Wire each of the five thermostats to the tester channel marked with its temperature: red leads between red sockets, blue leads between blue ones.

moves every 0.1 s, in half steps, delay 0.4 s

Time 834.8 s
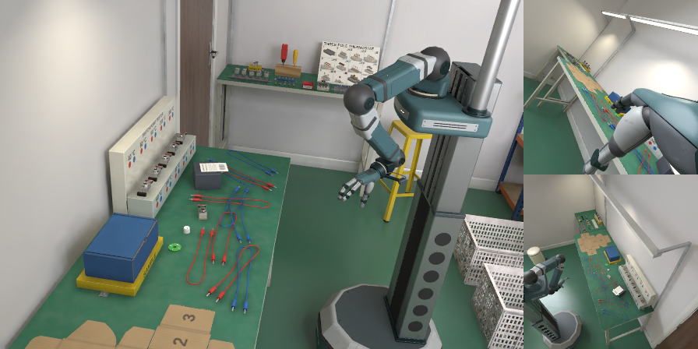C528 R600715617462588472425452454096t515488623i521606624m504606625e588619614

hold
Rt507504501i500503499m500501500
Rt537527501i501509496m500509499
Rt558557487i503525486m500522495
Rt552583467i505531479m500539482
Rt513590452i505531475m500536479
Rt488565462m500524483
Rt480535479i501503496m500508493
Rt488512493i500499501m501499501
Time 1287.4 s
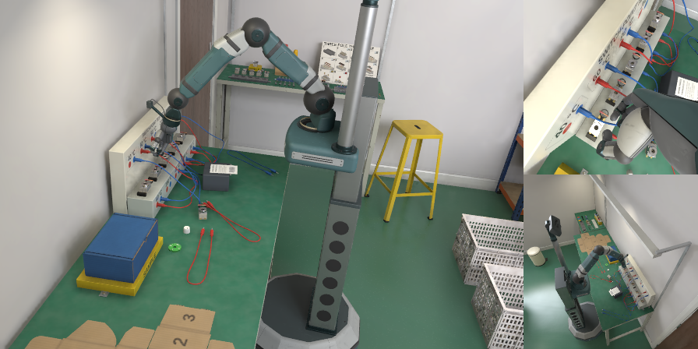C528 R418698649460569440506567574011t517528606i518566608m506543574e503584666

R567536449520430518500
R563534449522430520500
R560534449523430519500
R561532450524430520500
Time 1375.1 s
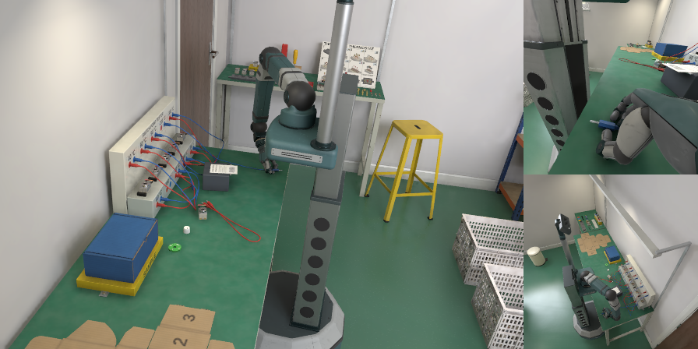C528 R538755739555581479466499406011t518528606i518566607m507543574e522629758

hold
Ri500496500
Ri500496500
Rt499498500i500496500
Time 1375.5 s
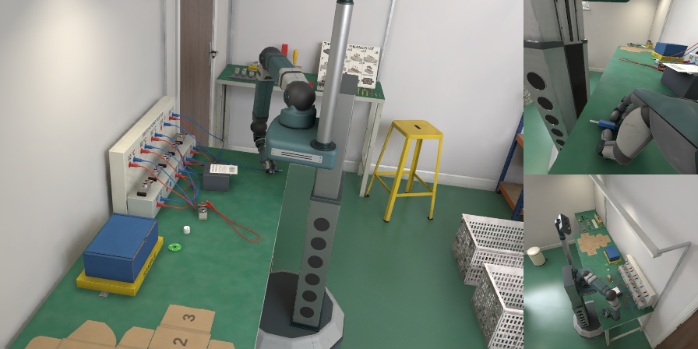C528 R538755739555581480466500406011t518529606i518565607m507543574e522629758

Rt499497500i500496500
Rt500499500i500500501
R500502500t500506498i501496498m500500498
Rt501512495i502491494m500500497
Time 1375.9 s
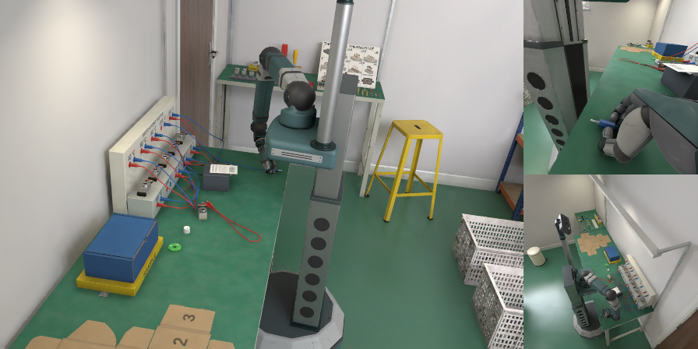C528 R538755739555581480466500406004t518533606i518559607m507543574e522629758

Rt502515493i503487492m500500497
Rm500500497
R500498500t500513494i502489494m500500497
R500492500t500508497i502493497m500500497
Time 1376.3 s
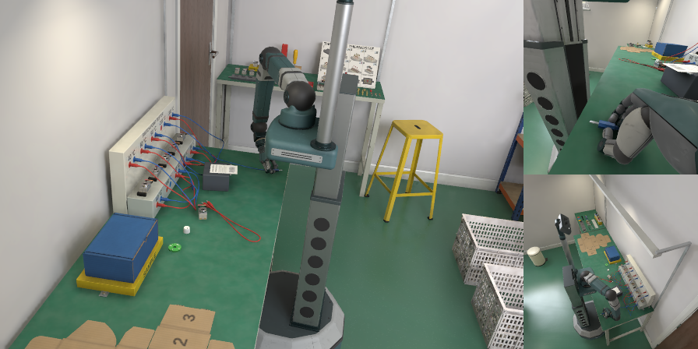C528 R538755739555581480466500406003t518532606i519557608m507543574e522629758

R500484500t500505498i501495498m500500497
R500476500m500500497
R500472500t501506497m500500497
R500470500m500500497
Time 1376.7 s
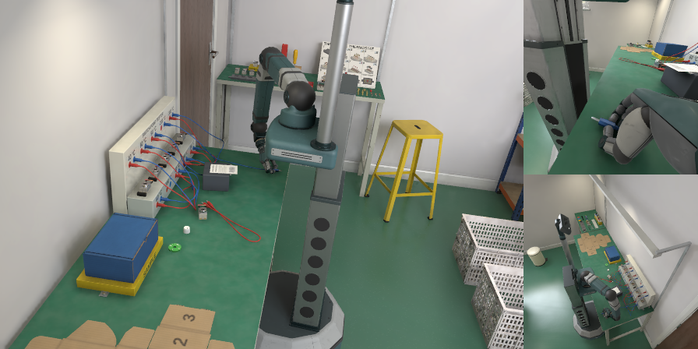C528 R538755739555581480466500406000t519535605i519556606m507544570e522629758

R500476500
Rm500501498
hold
R500500500
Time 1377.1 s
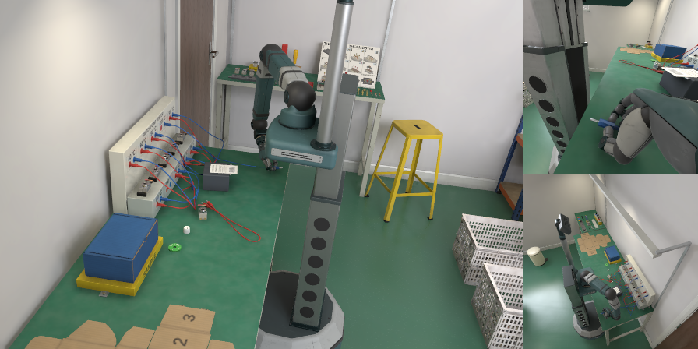C528 R538751739555581480466500406001t518534606i519556607m507544566e522625757

hold
R493492500502498499500t501510495i501491496
R478480499502494496500t501512493i501489494
R461466501506494491500t501513493i502488494m500500499
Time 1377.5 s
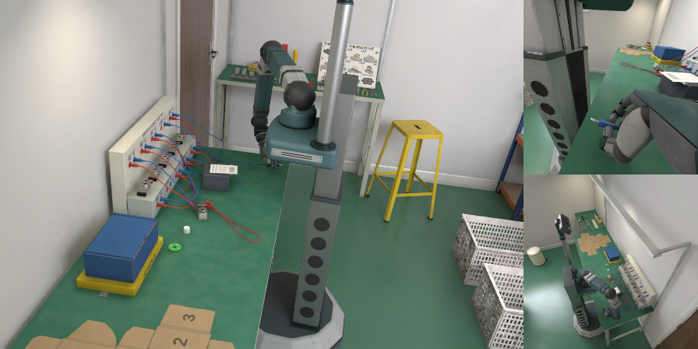C528 R538748739555581480466500406001t518534606i519556607m507545564e523622757

R451456500513498483500t501514493
R438444503524506474500
R427434503534516467500
R419430503541526463500t502516490i503486491
R417430502545536463500t502519488i503483489
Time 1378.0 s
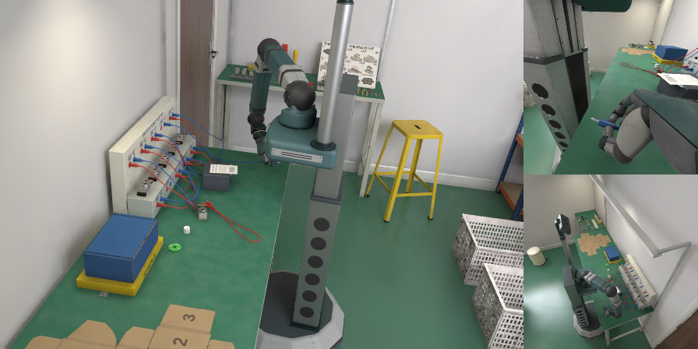C528 R534744739558580483469503405001t518535606i519556607m507545563e518619754

R419432503546542464500t503521486i504481487
R423436501547548469500t503523484i505479485
R427442500546552472500t503525482i505477483
R431446498546554476500t504526481i506476482
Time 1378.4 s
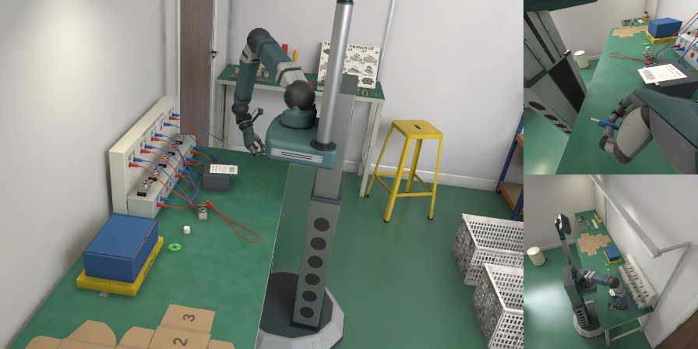C528 R520731740573568493464530412000t518535606i519556607m507545563e507607743

R433450499544556480500
R437452497542558481500
R437452494540560485500
R437454494539562487500
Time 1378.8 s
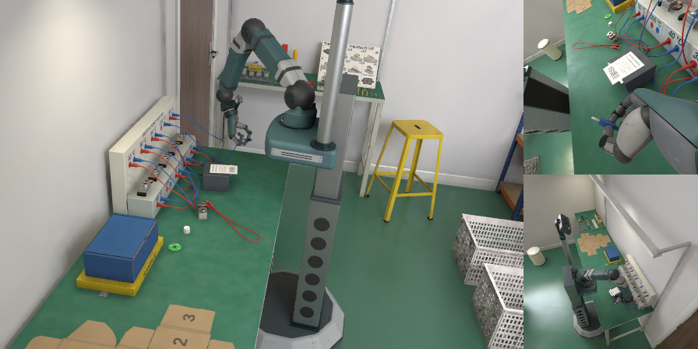C528 R503717739585552488451565442000t518535606i519556607m507545563e501596732

R440454490538562488500
R440456487536564490500
R442456482535564492500
R441458473535566495500
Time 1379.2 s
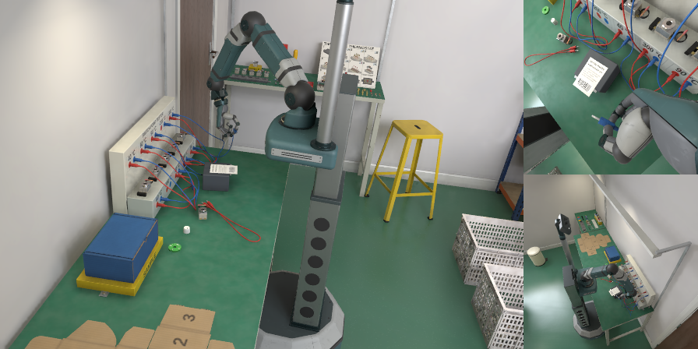C528 R490707737582547469447584486000t519536606i519556608m507545563e500588724

R447460460534566498500
R450464446532566502500
R456470433531566504500t501524483i505478483m500501500
R464476419528568506500t501521486i504481486m500501499
